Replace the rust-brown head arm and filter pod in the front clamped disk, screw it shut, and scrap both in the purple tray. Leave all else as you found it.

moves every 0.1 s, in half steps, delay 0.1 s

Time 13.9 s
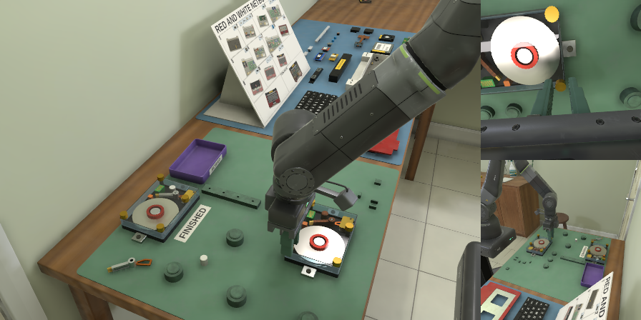C536 R520644380500600500437500422021e568510358

R500500500500622502500
R500500500500620502500
R502498500500620500500
R502498500500622500500
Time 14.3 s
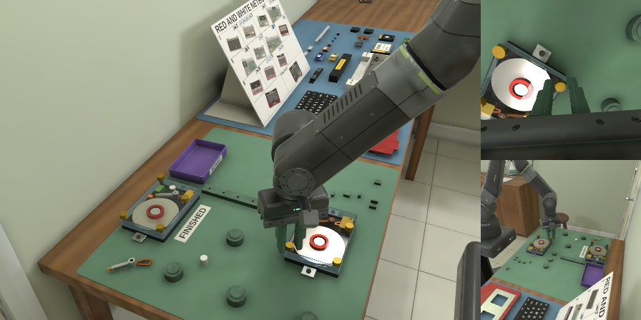C536 R520644380500600500401500488021e568510358

R502498500500622500500
R502500500500622500500
R502500500500622502500
R502500500500620502500
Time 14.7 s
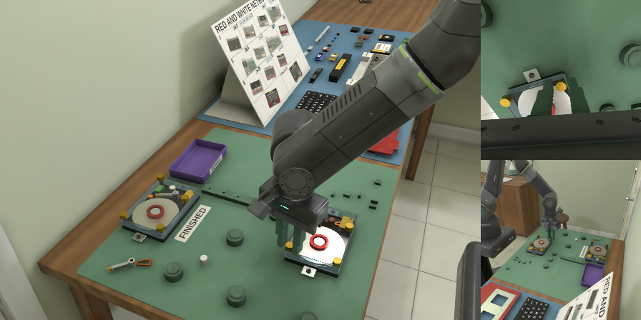C536 R520644380500600500437500578021e568510358

R502498500500612500479
R502498500500576500500
R502498500500534500500
R502498500500510500500
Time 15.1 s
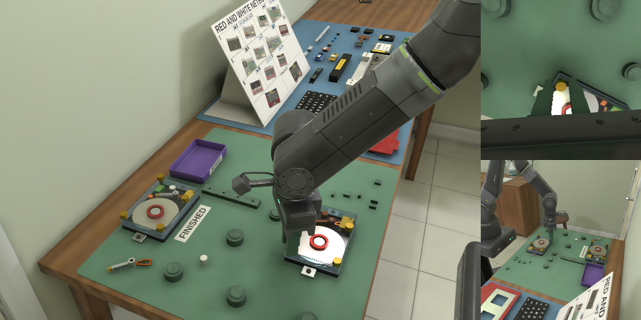C536 R520644380500600500488500599021e568510358

hold
hold
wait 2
R500500500500450500500
R500500500500400500500
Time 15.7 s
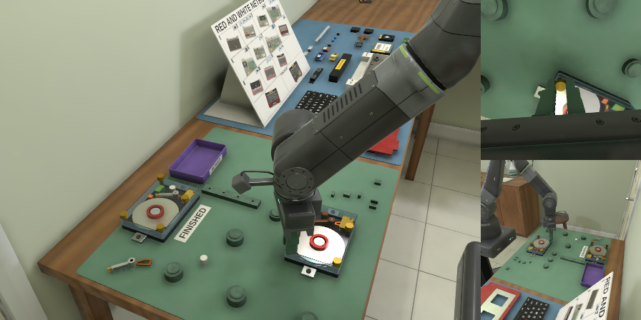C536 R520644380500600500490500600013e568510358

R502498500500380500500
R502498500500378500500
R502498500500378500500
R502500500500378500500
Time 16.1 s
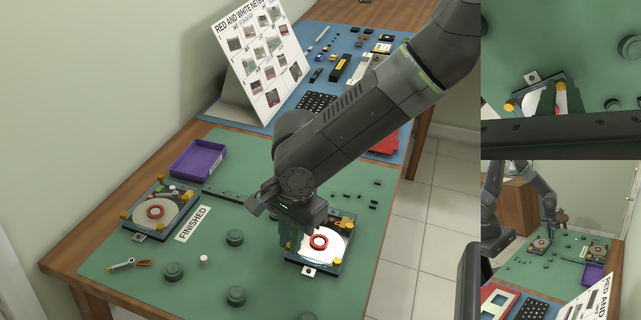C536 R520644380500600500422500562013e568510358

R502498498500378500500
R502498498500378500500
R502498498500378500500
R502500500500378500500
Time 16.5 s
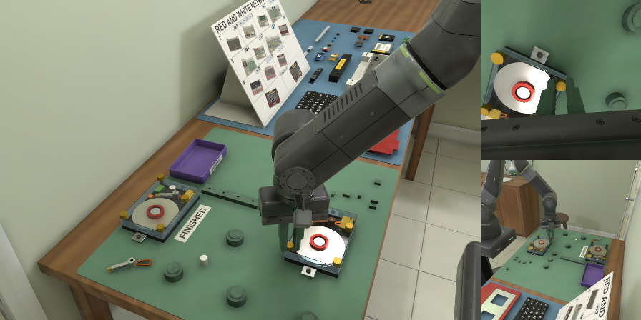C536 R520644380500600500406500467013e568510358

R502498500500378500500
R502498500500378500500
R502498500500378500500
R502500500500378500500
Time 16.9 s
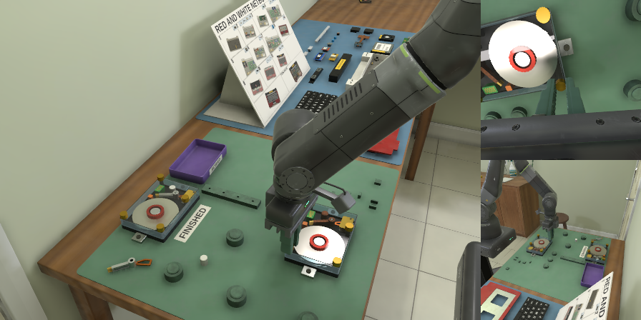C536 R520644380500600500467500406013e568510358

R502498500500378500500
R502498500500378500500
R502498500500378500500
R502500500500378500500
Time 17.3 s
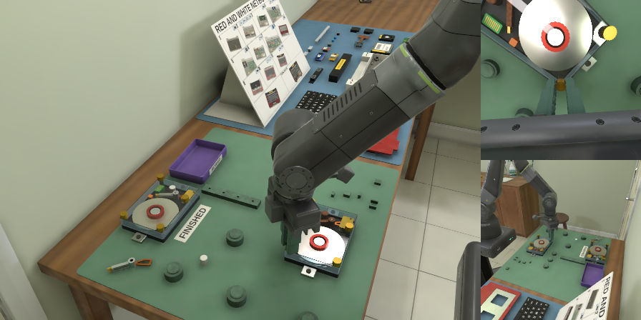C536 R520644380500600500543500410013e568510358

R502498500500378500500
R502498500500378500500
R502498500500378500500
R502500500500378500500
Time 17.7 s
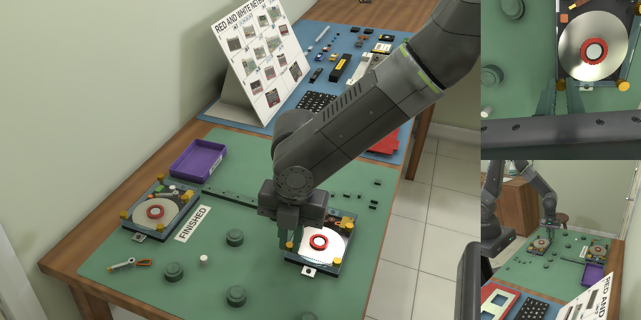C536 R520644380500600500597500477013e568510358

R502498500500378500500
R502498500500378502500
R502498500500378502500
R502500500500386500510
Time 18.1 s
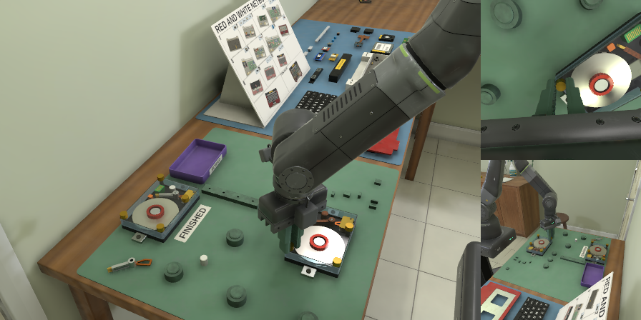C536 R520644380500600500579500562013e568510358

R502500500500426500508
hold
hold
hold
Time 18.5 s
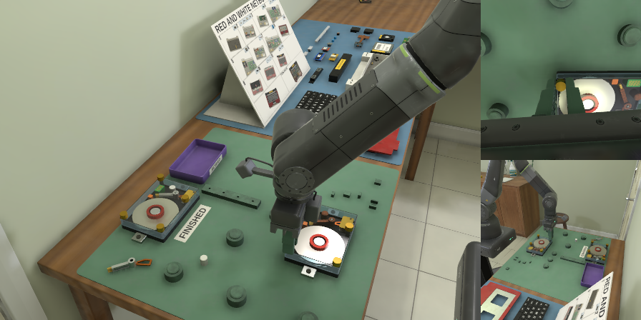C536 R520644380500600500534500594019e568510358

hold
R500498500500508500500
R500498500500548500500
R502498500500594500500
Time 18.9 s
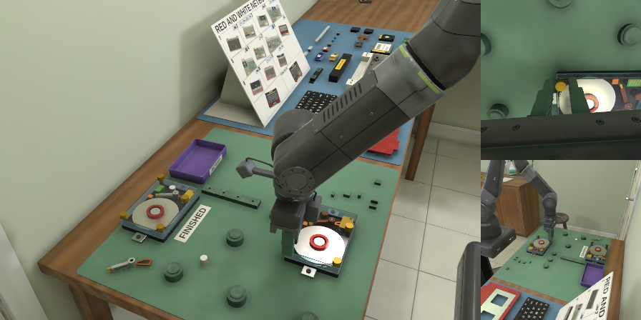C536 R520644380500600500537500593021e568510358

R502498500500618500500
R502498500500622500500
R502500500500620500500
R502500500500620500500
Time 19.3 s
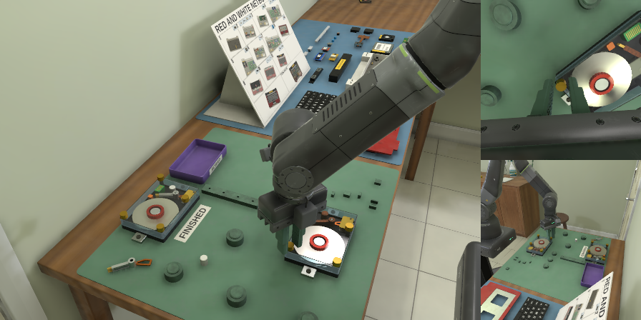C536 R520644380500600500591500541021e568510358

R502498500500622500500
R502498500500622500500
R502498500500622500500
R502500500500620500500
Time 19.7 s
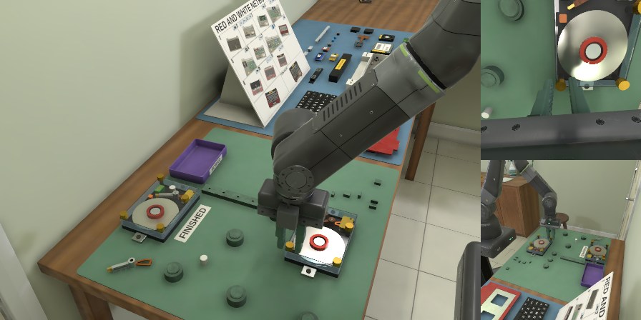C536 R520644380500600500589500455021e568510358

R502500500500620500500
R502500500500622500500
R500498500500622500500
R500498500500622500500
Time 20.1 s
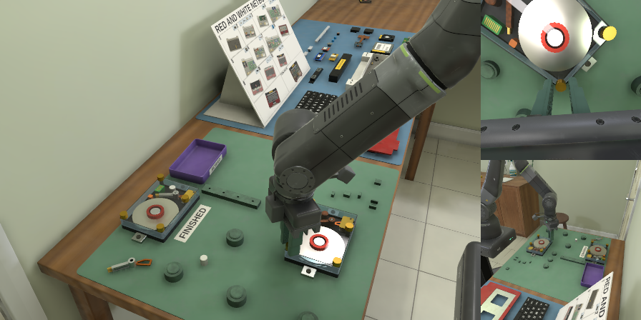C536 R520644380500600500521500402021e568510358

R502498500500620500500
R502500500500620500500
R502500500500622500500
R502498500500622500500
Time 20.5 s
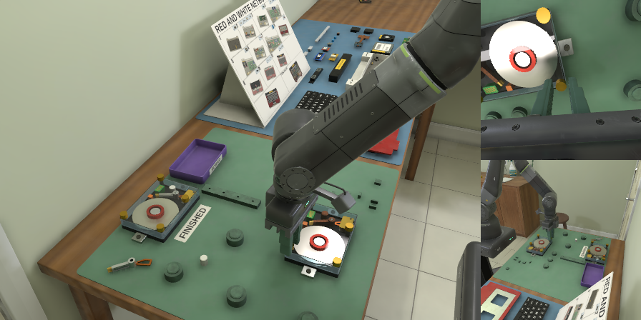C536 R520644380500600500429500429021e568510358

R502498500500622500500
R502498500500622500500
R502500500500620502500
R502500500500620502500
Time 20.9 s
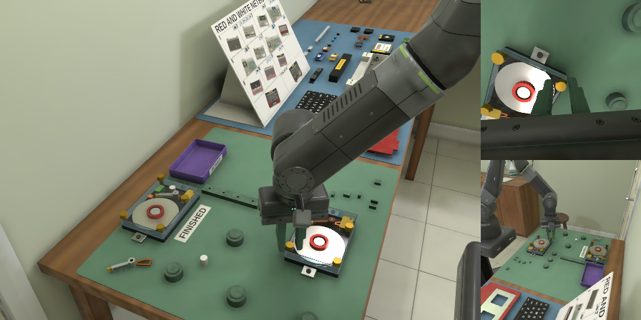C536 R520644380500600500401500511021e568510358

R502498498500622500500
R500498500500622500500
R500498500500620500500
R502500500500614502479
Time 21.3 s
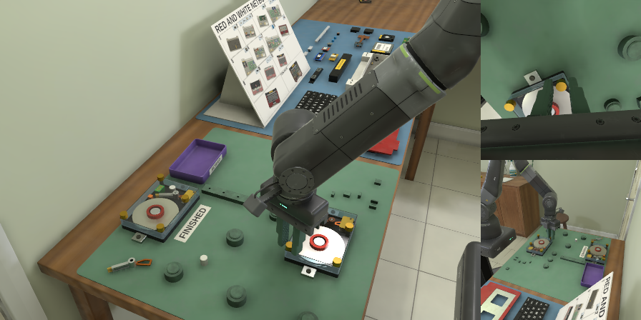C536 R520644380500600500437500578021e568510358

R502500500500576502500
R502498500500534500500
hold
hold
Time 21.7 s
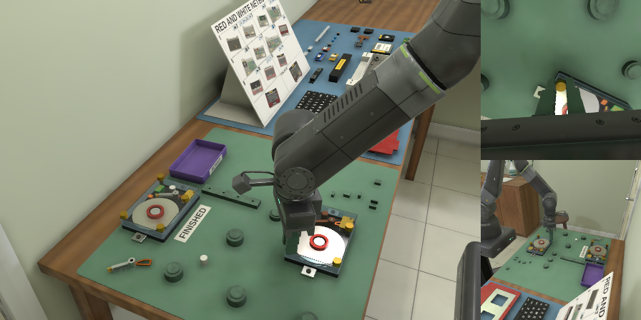C536 R520644380500600500489500599013e568510358

hold
hold
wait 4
R500496500500452500500
R500496500500402500500
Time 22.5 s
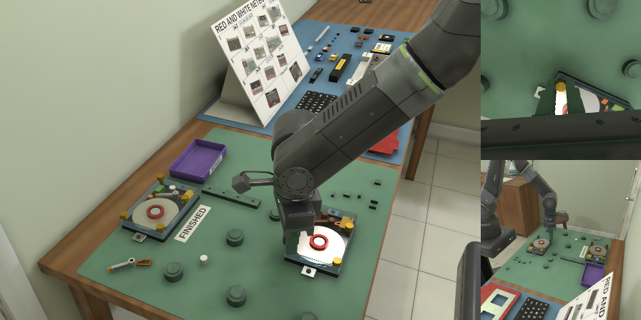C536 R520644380500600500477500597013e568510358

R500496500500380500500
R500496500500376500500
R500496500500376500500
R500496500500378500500
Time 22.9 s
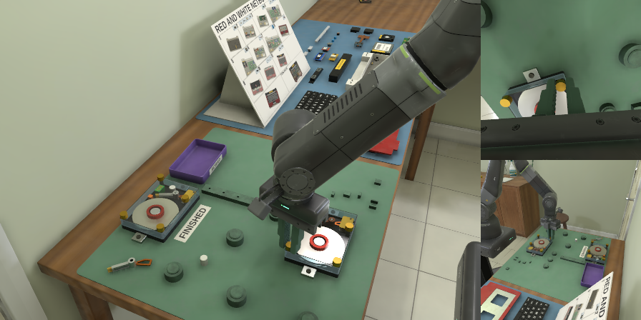C536 R520644380500600500415500553013e568510358

R500496500500378500500
R500496500500376500500
R500496500500376500500
R500496500500378500500
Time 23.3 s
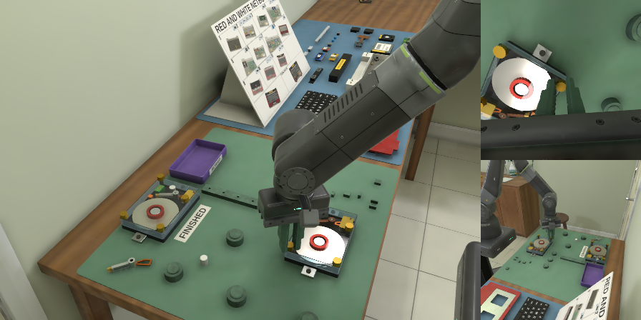C536 R520644380500600500410500457013e568510358

R500496500500378500500
R500496500500376500500
R500496500500376500500
R500496500500378500500
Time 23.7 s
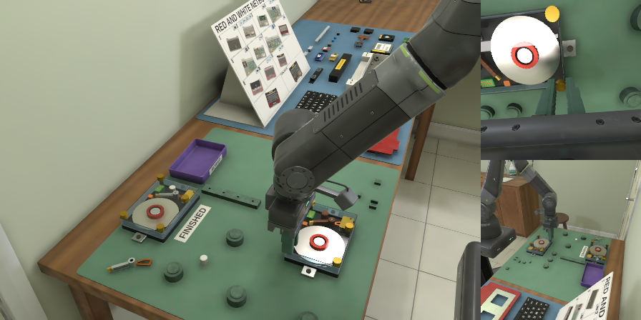C536 R520644380500600500467500406013e568510358

R500496500500378500500
R500496500500376500500
R500496500500376500500
R500496500500378500500
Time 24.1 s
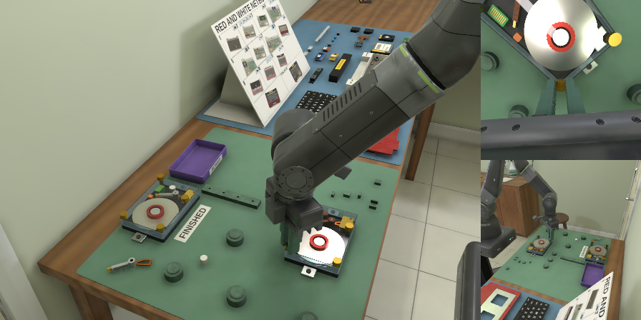C536 R520644380500600500562500422013e568510358

R500496500500378500500
R500496500500376502500
R500496500500376502500
R500496500500378502500
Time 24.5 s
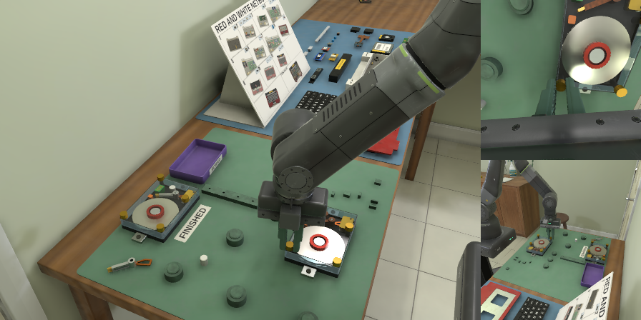C536 R520644380500600500600500500013e568510358

R500496500500378502500
R500496500500378502500
R500496500500378502500
R500496500500386502510
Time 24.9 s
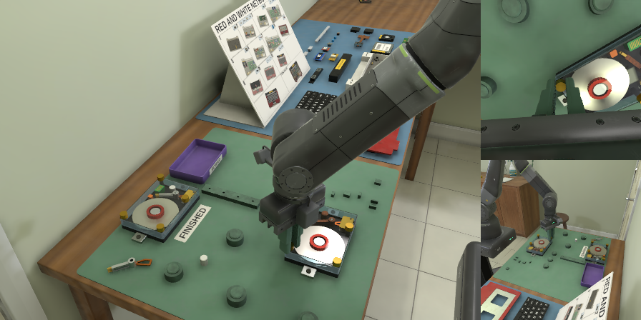C536 R520644380500600500571500570013e568510358

R500496500500428502508
R500496500500472502500
hold
hold
